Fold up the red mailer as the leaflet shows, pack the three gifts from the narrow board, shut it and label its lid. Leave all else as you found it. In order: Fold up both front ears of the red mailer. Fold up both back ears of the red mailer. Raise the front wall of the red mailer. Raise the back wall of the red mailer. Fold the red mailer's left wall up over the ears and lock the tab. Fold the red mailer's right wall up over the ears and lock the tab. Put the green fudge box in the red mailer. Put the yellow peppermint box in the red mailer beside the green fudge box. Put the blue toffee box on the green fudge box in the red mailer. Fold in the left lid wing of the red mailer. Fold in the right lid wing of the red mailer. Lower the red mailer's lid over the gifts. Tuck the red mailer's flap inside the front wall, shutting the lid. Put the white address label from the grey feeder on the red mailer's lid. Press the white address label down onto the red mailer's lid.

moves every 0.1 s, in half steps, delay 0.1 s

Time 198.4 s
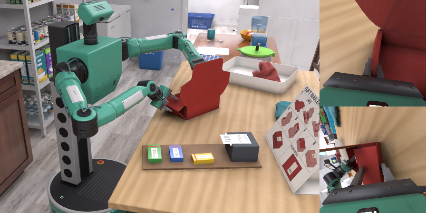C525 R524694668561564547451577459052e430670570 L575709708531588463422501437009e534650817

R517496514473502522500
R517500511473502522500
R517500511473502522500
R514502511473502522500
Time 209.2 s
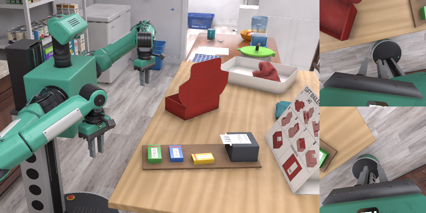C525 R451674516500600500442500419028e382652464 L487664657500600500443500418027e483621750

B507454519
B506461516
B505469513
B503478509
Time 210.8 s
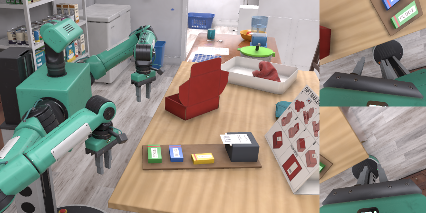C525 R460674495500600500448500415028e395652438 L488669621500600500430500429047e487619714

L512524410498538499500
L513524409498538499506
L511524407498536499500
L511524407498536499507e532514403
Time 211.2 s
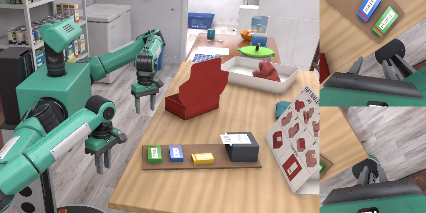C525 R460674495500600500448500415028e395652438 L490674601500600500413500451060e498621694

L513524409498538499500e525514406
L512526410500538500506e522520406
L512532410500538500500e520526406
L512544416498534499500e516534414
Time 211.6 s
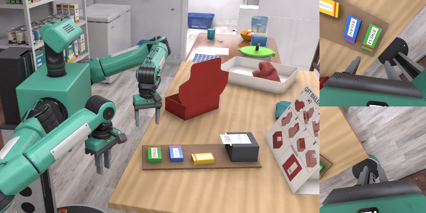C525 R460674495500600500448500415028e395653438 L493680581499600500403499476073e503624673

L509568439498526499500e514542437
L503582467498514499500
L501556488498506499500
L500520500498502499503
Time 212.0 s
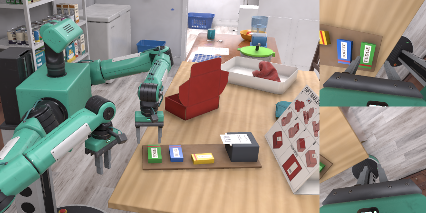C525 R460674495500600500448500415028e395652438 L495693567499600501400499495073e506632659

hold
hold
hold
hold
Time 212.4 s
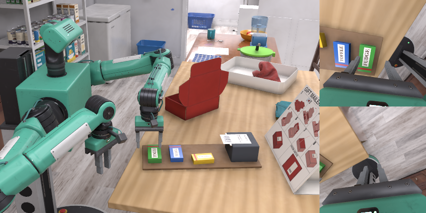C525 R460674495500600500448500415028e395652438 L495696567500600500400500496076e507634659

hold
hold
hold
L499498504
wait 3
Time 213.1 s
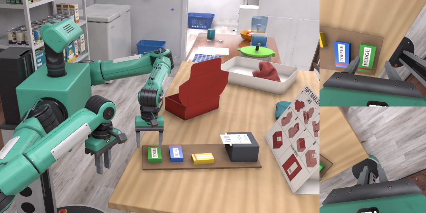C525 R460674495500600500448500415028e395652438 L495696567500600500400500496076e507634659

L509510512
L520522520500498500500
L525528527
L523528526
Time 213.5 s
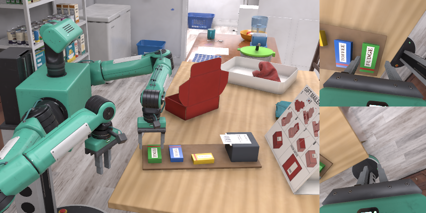C525 R460674495500600500448500415028e395652438 L498699570500600500400500495076e507635661

L513528515
L502530507
L498530503
L497528500
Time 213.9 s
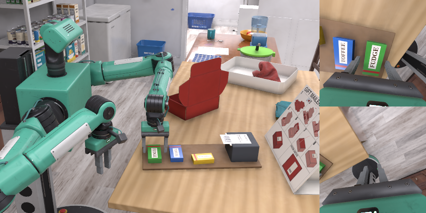C525 R460674495500600500448500415028e395653438 L501705572500600500400500495076e508639664

L499516502
hold
hold
L499498502498500499460
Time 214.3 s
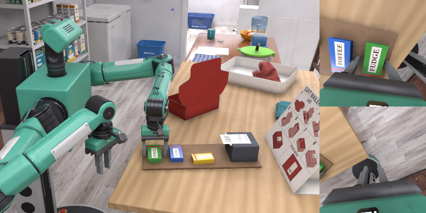C525 R460674495500600500448500415028e395652438 L501708572500600500400500495076e508642664

L499498502498500499460
L498498503500500500460
L498500503500500500460
L499500502500500500490
L499498502500500500490
L499500502500500500490
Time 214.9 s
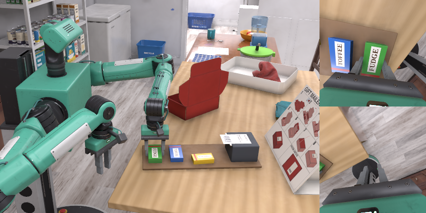C525 R460674495500600500448500415028e395652438 L501708572500600500400500495054e508642665

hold
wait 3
L499452502e495470496
L496408505e490446503
L494388521500498500500e487438520
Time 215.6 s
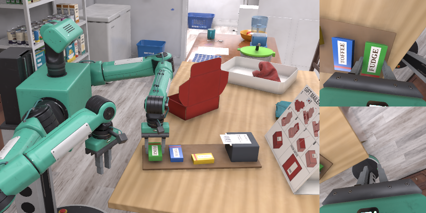C525 R460674495500600500448500415028e395653438 L501702572500600500400500495054e508640665

L490400543
L489428573500496500500
L485458597500494500500
L481482612500494500500
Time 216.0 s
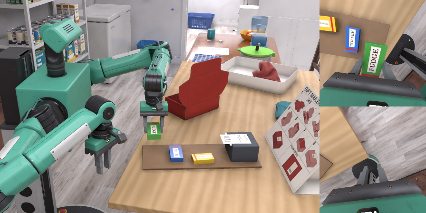C525 R460674495500600500448500415028e395652438 L499685583500600500400500493054e505629674

L480494614500494500500e472500608
L480500614502492501500e465502610
L482500615502492501500e458508609
L482500615502494501500e452516610
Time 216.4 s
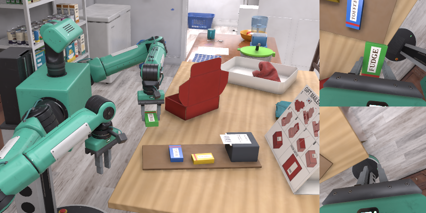C525 R460674495500600500448500415028e395652438 L495683607500600499401500488054e499629697

L480500616500494500500e441516611
L480500616500494500500
L482500615502494501500
L490500614502492501500
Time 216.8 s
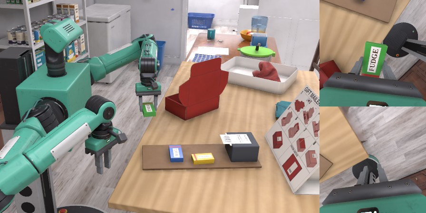C525 R460674495500600500448500415028e395653438 L492684630500600499401500483054e487632721

L504500612500490500500
L528502608501488498500e418524576
L548502601503486500500
L569500587502482501500
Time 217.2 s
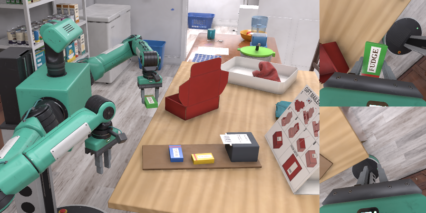C525 R459673495500600500448500415028e395653438 L495684653500600500403500476054e470638740

L584502578500480500500
L593502570501482498500
L594502568501482498500
L595502567501480498500e504502498
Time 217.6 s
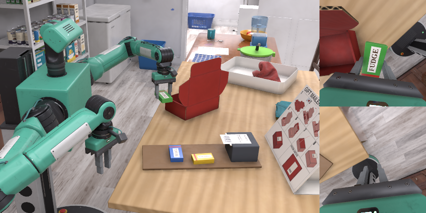C525 R460673495500600500448500415028e395653438 L512684669500600500407500464054e462642746

L595502567501480498500e511498493
L595500564501482498500e516496489
L594502565501482498500
L595502567501482498500
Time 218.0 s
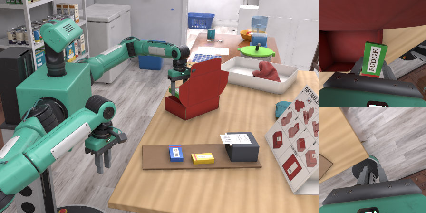C525 R460674495500600500448500415028e395653438 L532685682499600500413499451054e464642745

L595502567501480498500
L596500565502480497500
L590500560502482497500
L556500539
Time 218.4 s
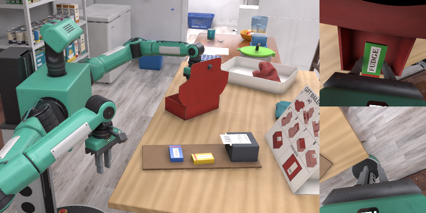C525 R460673495500600500448500415028e395653438 L552685696499600500420499440054e470643741

L521500516501496498500
hold
hold
hold
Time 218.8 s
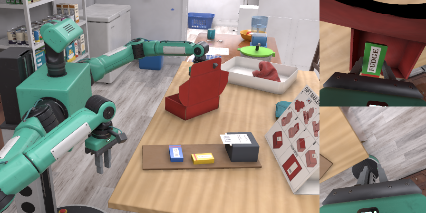C525 R460673495500600500448500415028e395653438 L557686699500600500422500437054e473643738

hold
L500500497
hold
hold
